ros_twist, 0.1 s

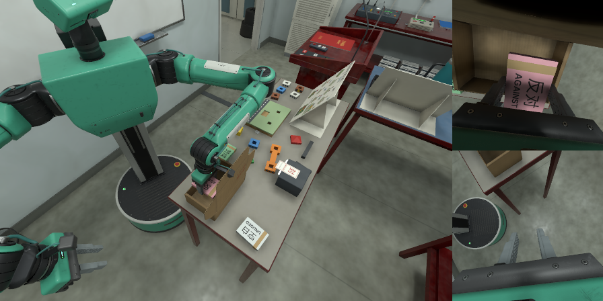R 619 -200 237, -1 45 -89, 100 0 -1, 34. L 523 173 120, 0 0 -100, 38 -92 0, 73. Base. Camera 880 3 826, -51 36 -78, 54 84 3

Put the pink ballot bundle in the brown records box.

right_twist: {linear: {x: 0.000, y: 0.000, z: 0.000}, angular: {x: 0.00, y: 0.00, z: 0.00}}
right_gripper: {position: 0.034}
left_twist: {linear: {x: 0.035, y: 0.020, z: -0.088}, angular: {x: 0.00, y: 0.00, z: 0.00}}
left_gripper: {position: 0.063}
cmd_vel: {linear: {x: 0.000, y: 0.000}, angular: {z: 0.00}}
